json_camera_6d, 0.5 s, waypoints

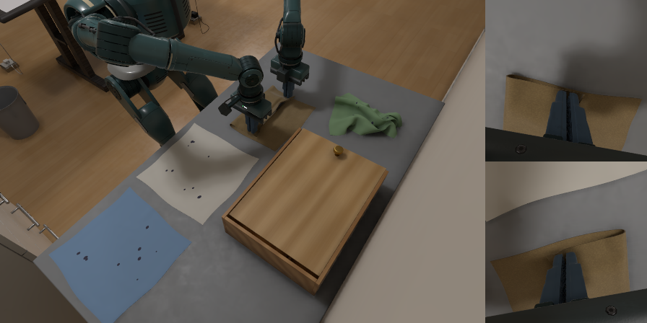R 29 -100 962, 6 58 81, -76 -50 42, 3. L 147 -222 1042, 7 59 81, 76 49 -42, 2. Base. Camera 739, -6 -59 -80
{"right": {"position": [0.029, -0.100, 0.962], "rotation": [-0.645, 0.643, -0.412, -0.761, -0.497, 0.417], "gripper": 0.003}, "left": {"position": [0.147, -0.222, 1.042], "rotation": [0.643, -0.643, 0.416, 0.763, 0.491, -0.420], "gripper": 0.002}, "base": [0.000, 0.000, 0.000]}

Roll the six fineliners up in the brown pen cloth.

{"right": {"position": [0.034, -0.101, 0.954], "rotation": [-0.645, 0.642, -0.414, -0.762, -0.501, 0.410], "gripper": 0.007}, "left": {"position": [0.152, -0.223, 1.034], "rotation": [0.636, -0.647, 0.421, 0.769, 0.488, -0.413], "gripper": 0.006}, "base": [0.000, 0.000, 0.000]}
